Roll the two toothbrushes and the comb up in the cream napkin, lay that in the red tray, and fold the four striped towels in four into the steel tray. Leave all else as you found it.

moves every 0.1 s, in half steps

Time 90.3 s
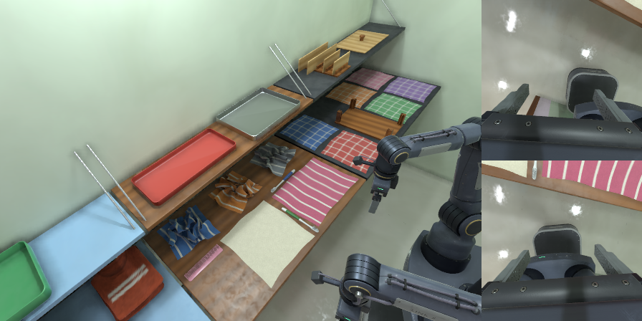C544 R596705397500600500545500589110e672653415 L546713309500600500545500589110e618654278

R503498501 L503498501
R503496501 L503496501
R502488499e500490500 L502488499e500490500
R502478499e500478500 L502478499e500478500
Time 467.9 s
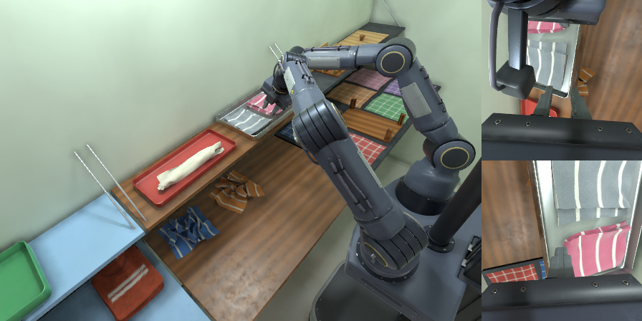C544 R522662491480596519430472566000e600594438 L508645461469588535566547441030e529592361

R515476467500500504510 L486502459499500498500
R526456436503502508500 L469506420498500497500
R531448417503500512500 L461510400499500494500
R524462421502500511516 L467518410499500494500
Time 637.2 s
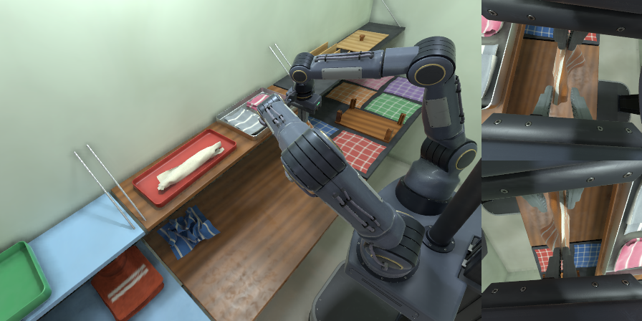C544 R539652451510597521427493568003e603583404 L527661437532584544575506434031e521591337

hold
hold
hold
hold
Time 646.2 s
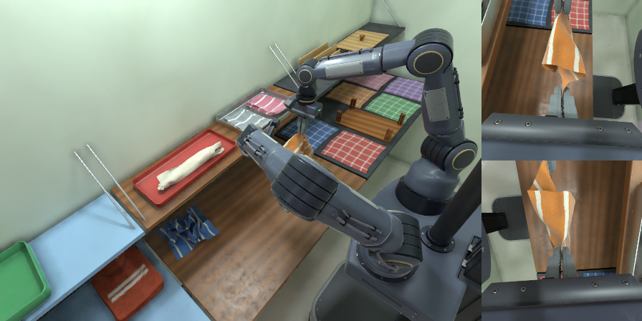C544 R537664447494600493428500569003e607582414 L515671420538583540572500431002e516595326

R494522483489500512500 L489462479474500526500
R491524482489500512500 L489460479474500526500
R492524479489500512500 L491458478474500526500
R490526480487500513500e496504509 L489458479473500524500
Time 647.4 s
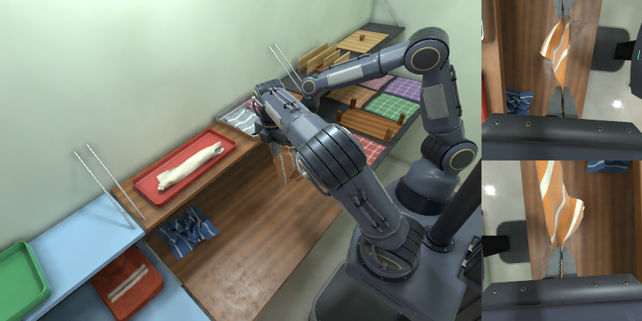C544 R533674439478595478428500569003e608583419 L510655412507599507573500431002e528587333

hold
hold
hold
hold
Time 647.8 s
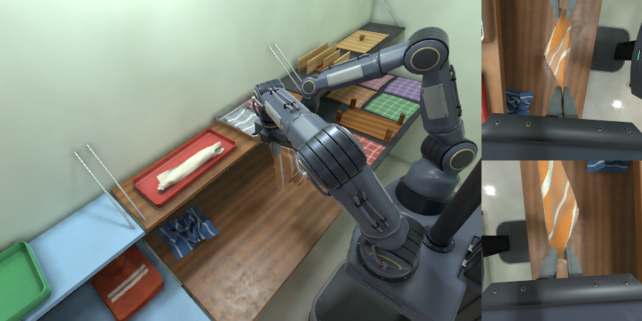C544 R533674440478595478428500569022e607583419 L510655412507599508573500431002e528587333

hold
hold
hold
R517502513494500506504 L502490496489500509500
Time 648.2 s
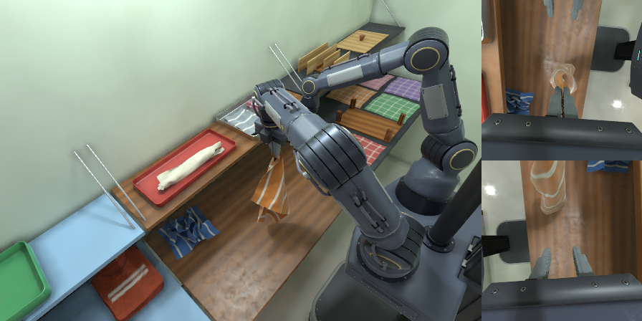C544 R533674440478595478428500569036e607583419 L510655412507599508572500431002e528587333

R532508525487500510508 L500482493481500519500
R541516531485500514500 L502478496475500525500
R536522527485500514500 L502482496474500523500
R531532523482500516500 L504486495476500522500
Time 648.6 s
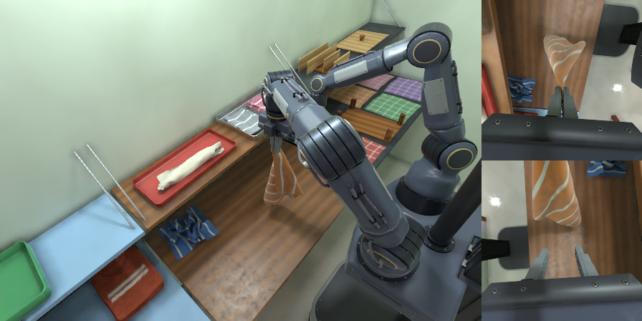C544 R539677445470591469428500569044e613582427 L510652411493599492572500431002e529586339

R529542520481500519500 L504490495479500520500
R529556517479500520500 L504492495481500519500
R527564516479500520500e495534567 L503492498480500517500
R521570511479500520500e485544571 L503494498480500517500
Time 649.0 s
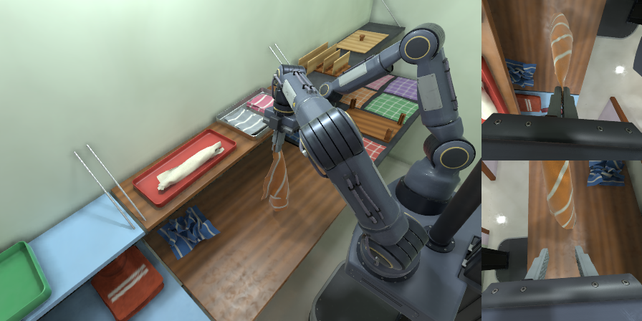C544 R545688449459581457428500569044e615587440 L510650410479595479572500431002e530586345

R518574505478500521500e484552576 L503496498480500517500
R511568498478500521500 L504498495485500517500
R506568494478500521500 L504498495485500514500
R500568488479500520500 L502500496485500514500
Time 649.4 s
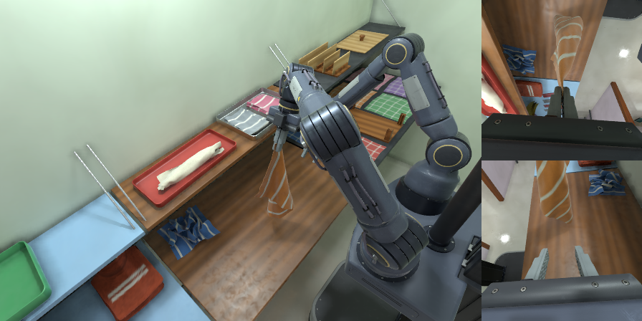C544 R547703449448566445428500569044e612599456 L511650410469589467572500431002e531587351

R496566486479500520500 L502500499485500514500
R490568480479500520500 L502498496485500514500
R487564480481502519500e480590555 L502498496487500513500
R492540484487502513500
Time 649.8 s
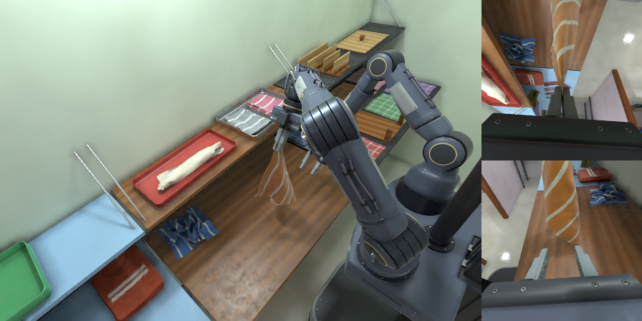C544 R545717446440549437428500569044e609616469 L511650410460582459572500431002e533588357

R497512492 L502500496497500502500
L502498496
hold
hold
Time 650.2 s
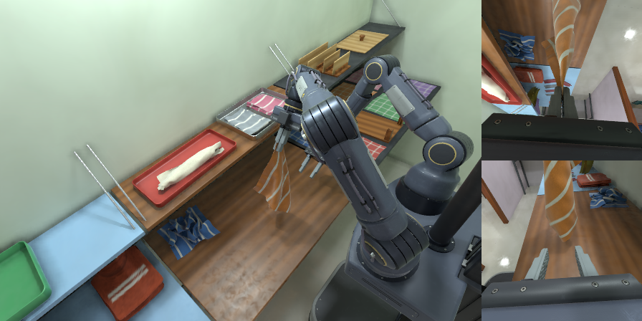C544 R544719445438546436428500569044e608619470 L511650410459581457572500431002e533588358

hold
hold
hold
hold
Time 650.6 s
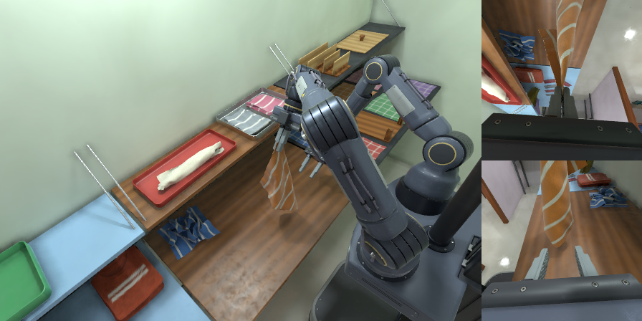C544 R544719445439547436428500569044e608619470 L511650410459581457572500431002e533588358

hold
hold
hold
hold
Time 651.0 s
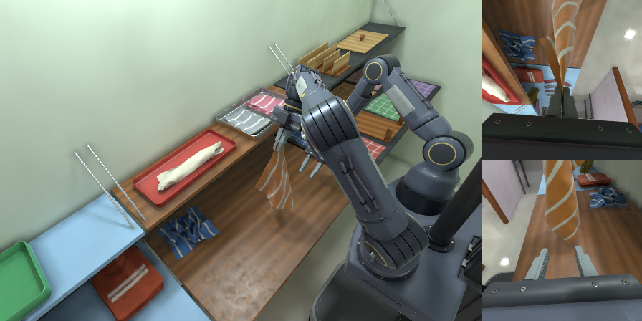C544 R544719445439547436428500569044e608619470 L511650410459581457572500431002e533588358

hold
hold
hold
hold
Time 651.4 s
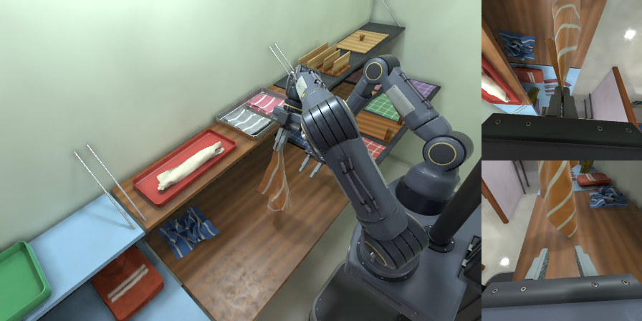C544 R544719445439547436428500569044e608619470 L511650410459581457572500431002e533588358

hold
hold
hold
hold
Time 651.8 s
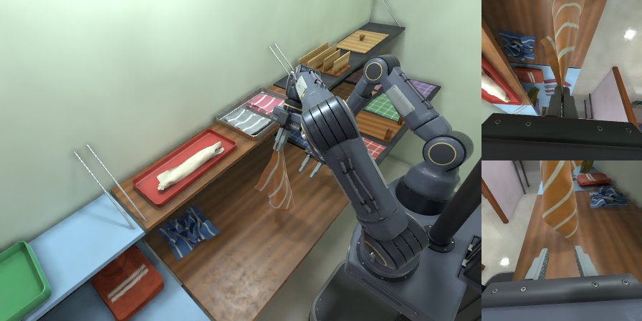C544 R544719445439547436428500569044e608619470 L511650410459581457572500431002e533588358

hold
hold
hold
hold
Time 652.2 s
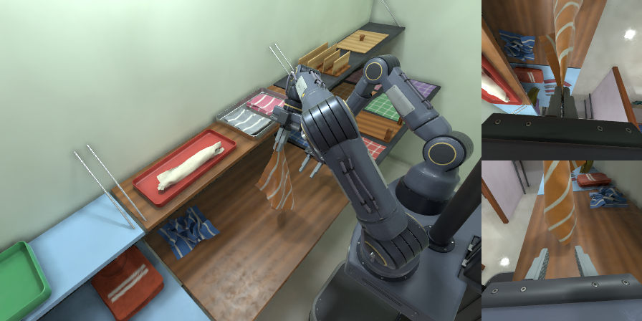C544 R544719445439547436428500569044e608619470 L511650410459581457572500431002e533588358

hold
hold
hold
hold
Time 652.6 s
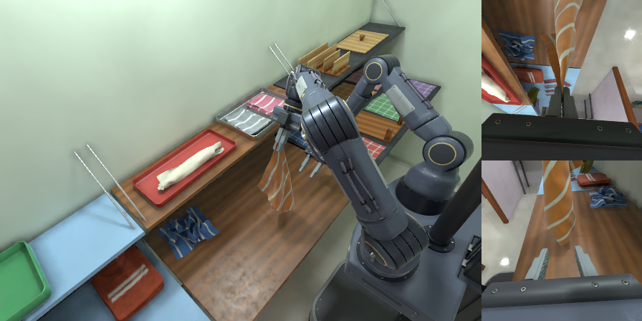C544 R544719445439547436428500569044e608619470 L511650410459581457572500431002e533588358

hold
hold
hold
hold
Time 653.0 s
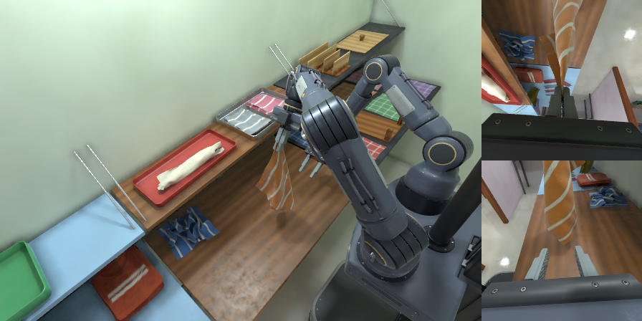C544 R544719445439547436428500569044e608619470 L511650410459581457572500431002e533588358

hold
hold
hold
hold
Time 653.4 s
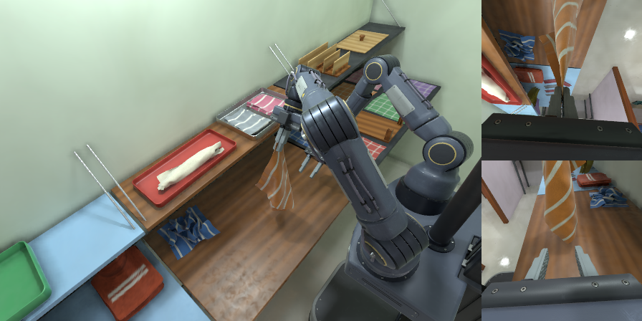C544 R544719445439547436428500569044e608619470 L511650410459581457572500431002e533588358

hold
hold
hold
hold
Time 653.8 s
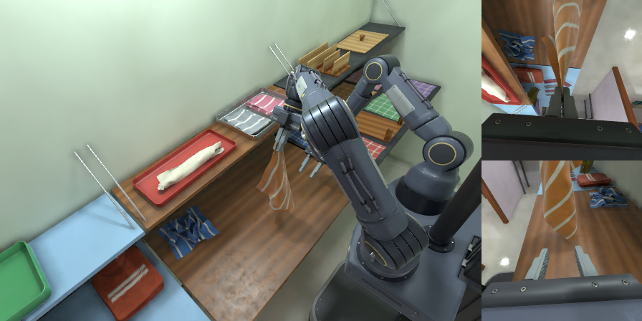C544 R544719445439547436428500569044e608619470 L511650410459581457572500431002e533588358

hold
hold
hold
hold
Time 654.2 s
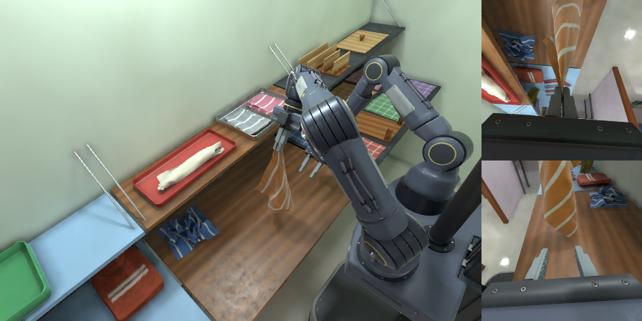C544 R544719445439547436428500569044e608619470 L511650410459581457572500431002e533588358

hold
hold
hold
hold
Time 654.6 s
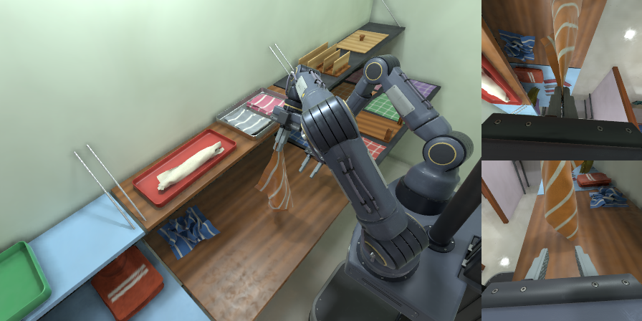C544 R544719445439547436428500569044e608619470 L511650410459581457572500431002e533588358

hold
hold
hold
hold
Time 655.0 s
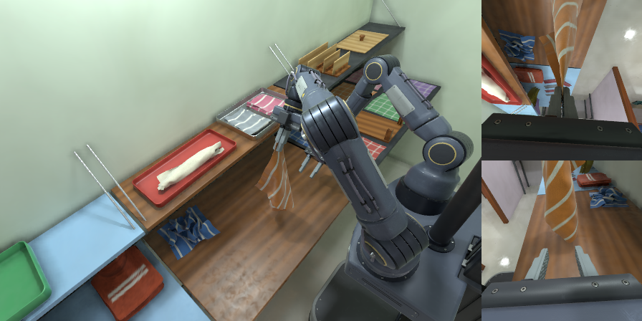C544 R544719445439547436428500569044e608619470 L511650410459581457572500431002e533588358

hold
hold
hold
hold
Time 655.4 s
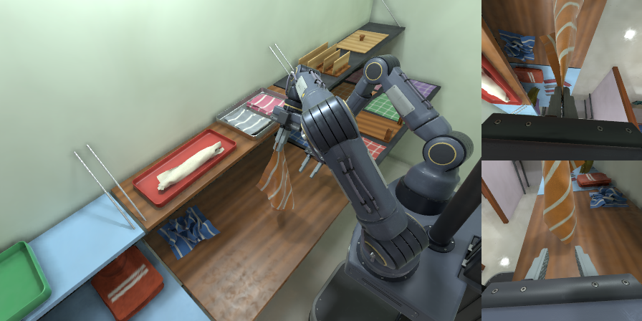C544 R544719445439547436428500569044e608619470 L511650410459581457572500431002e533588358

hold
hold
hold
hold
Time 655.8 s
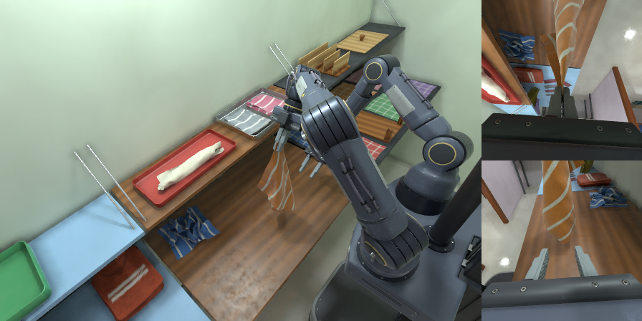C544 R544719445439547436428500569044e608619470 L511650410459581457572500431002e533588358

hold
hold
Le524488504
Le542480507
